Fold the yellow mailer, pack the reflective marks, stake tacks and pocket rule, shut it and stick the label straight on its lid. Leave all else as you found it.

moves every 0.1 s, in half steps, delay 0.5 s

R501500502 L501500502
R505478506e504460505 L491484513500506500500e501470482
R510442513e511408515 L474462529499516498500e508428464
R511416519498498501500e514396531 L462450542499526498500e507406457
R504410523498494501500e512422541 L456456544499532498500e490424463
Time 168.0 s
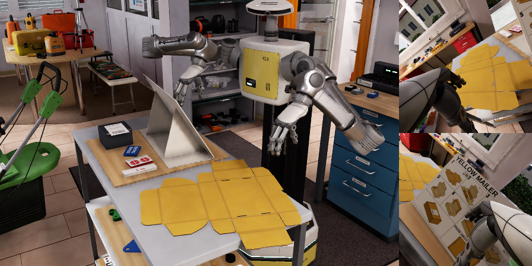C523 R489633641500600500425500434104t509490633i525612635m507613635r489613631e442591714 L568643542500600500575500566104t509510633i525388635m506387635r489387631e651652573

R488412523498488501500 L453462541502536499500
R475416522496484502500 L450466540502538499500
R470418525495480502500 L451466542502538499500
R469418528495480504500 L451466542501536497500
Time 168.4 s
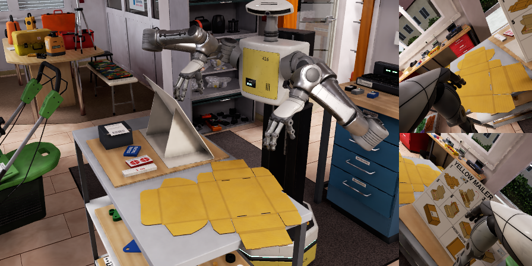C523 R490625642500600500425500434104t509490633i525612635m507613635r489613631e443582716 L564637546502600500580499560104t509510633i525388635m506387635r489387631e652645569

R469418528497480503500 L453464541501536497500e447456471
R469418523497480503500 L455464540502536499500e455444474
R477440517496484502500 L457462540502536499500e452450476
R490474511 L457462541500538500500
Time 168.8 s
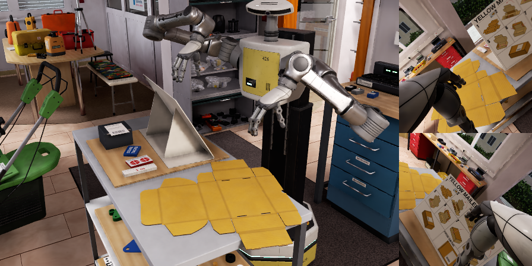C523 R487606646498600498432497427104t509490633i525612635m507613635r489613631e445570726 L554629554503600500593497537104t509510633i525388635m506387635r489387631e648634562

L457460540500538500500
L457460540502536499500
L457460540501536497500e428458487
L457462540501536497500e438446489
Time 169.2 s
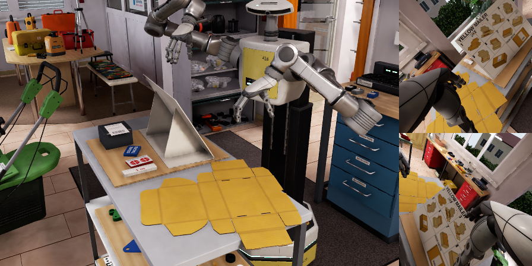C523 R480588651496600495444494418104t509490633i525612635m507613635r489613631e446566740 L545622563506600499599495511104t509510633i525388635m506387635r489387631e638625557

L457462540501536497500e435454492
L457464540502536499500
L450462545500530500500
Re501498497 L443458553500520500500e427442503
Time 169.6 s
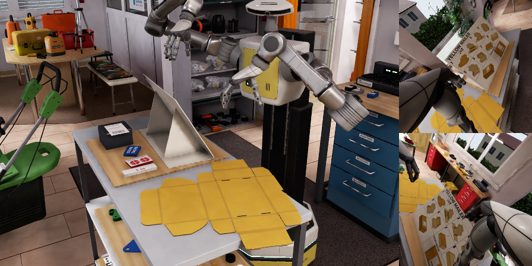C523 R479587652497600494445493417104t509490633i525612635m507613635r489613631e446566743 L535613571507600498598493484104t509510633i525388635m506387635r489387631e624618553

R501500502 L454464543500510500500e451440503
L481482522
L500498504
hold
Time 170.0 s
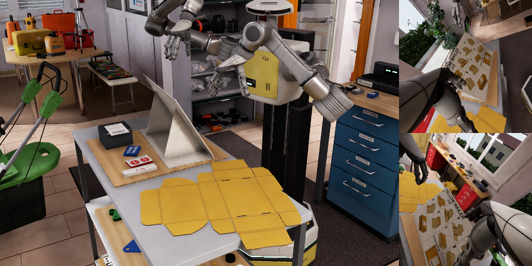C523 R479587652496600494445493417104t509490633i525612635m507613635r489613631e446566743 L525605579508600496590491458104t509510633i525388635m506387635r489387631e609610551

hold
hold
R502502504
R502504504 L503502503
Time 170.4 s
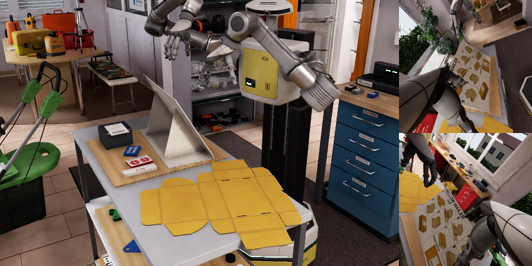C523 R479586652497600494445493417104t509490633i525612635m507613635r489613631e446566743 L517599586508600495587490452104t509510633i525388635m506387635r489387631e599601552

hold
R503502503
L501502502
hold
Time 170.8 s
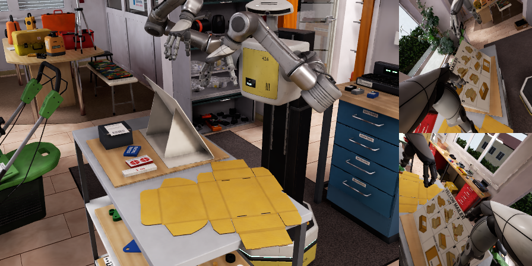C523 R479586652497600494445493417104t509490633i525612635m507613635r489613631e446566743 L518599586508600496587491452104t509510633i525388635m506387635r489387631e599601552

hold
R504502500499500498500
R511506499497500493500
R520510500495500485500e501502506
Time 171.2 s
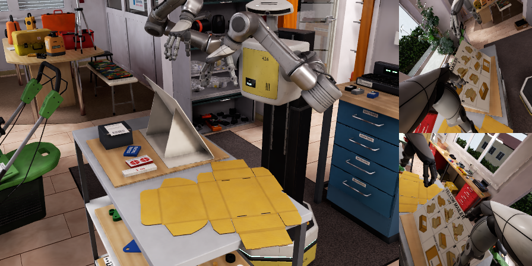C523 R479587652497600494445493417104t509490633i525612635m507613635r489613631e446566743 L518599586508600496587491452104t509510633i525388635m506387635r489387631e599601552

R530512499496500476500e499504512
R542512496493500466500e498508514
R550512495491500456500e499512516
R557506494490504445500e497514523
R563496493489508432500e498518525
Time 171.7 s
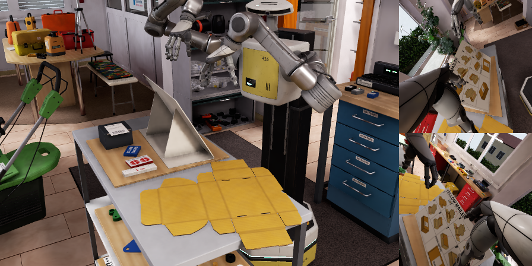C523 R481587651500600493445494417104t509490633i525612635m507613635r489613631e446566743 L518599586508600496587491452104t509510633i525388635m506387635r489387631e599601552

R567482492488512424500e498520529
R562468491490518415500e499522531
R551450488491524403500e499526536
R530430480491530394500e502522539
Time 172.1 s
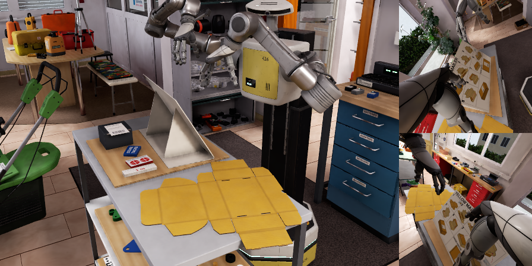C523 R491589650527596488444505417104t509490633i525612635m507613635r489613631e446568746 L518599586508600496587491452104t509510633i525388635m506387635r489387631e599601552

R501414473493538384500e504524542
R463406466496548376500e506524541
R417410463500554370500e507524545
R369424463502562365500e510520546
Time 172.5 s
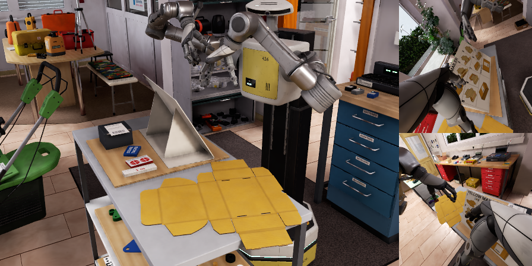C523 R506583647572565476446531422104t509490633i525612635m507613635r489613631e446572752 L518599586508600496587491452104t509510633i525388635m506387635r489387631e599601552

R323450469502568360500e511522548
R299476478503570356500e509518535
R316496483503564353500
R378500474503548353500
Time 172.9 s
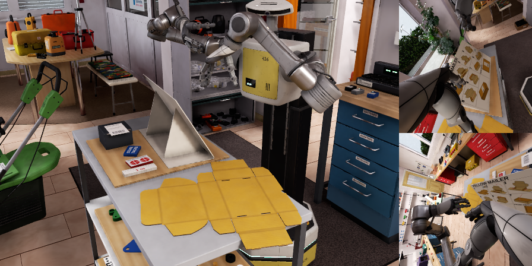C523 R504562640586492449467568434104t509490633i525612635m507613635r489613631e446577761 L518599586508600496587491452104t509510633i525388635m506387635r489387631e599602552

R464498455504528360500e482486442
R536500440507512367500
R567514439516508376500
R554528454523516386500e487468414
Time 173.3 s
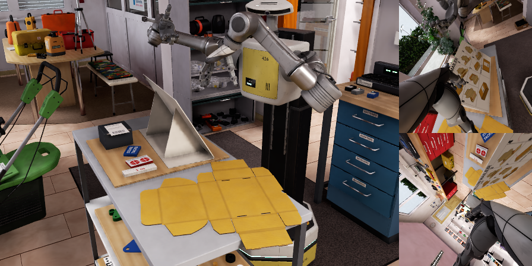C523 R464549632513439422517579441104t509490633i525612635m507613635r489613631e448581770 L518599586508600496587491452104t509510633i525388635m506387635r489387631e599601552

R518542476527526395500e492480429
R484554499530534403500e494494448
R465558516534538410500e496498462
R471562528535536418500e497504469
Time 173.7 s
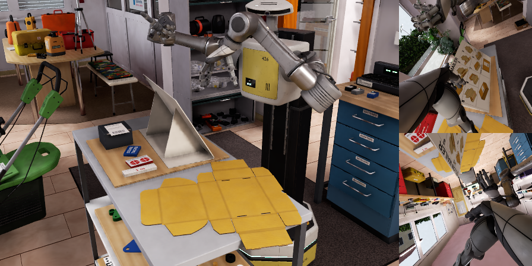C523 R455551622446467422568537437104t509490633i525612635m507613635r489613631e445580760 L518599586508600496587491452104t509510633i525388635m506387635r489387631e599601552

R490562540538532425500e496506473
R508560547539528432500e496508473
R522552549540522438500e496508473
R532544551540516444500e497506475
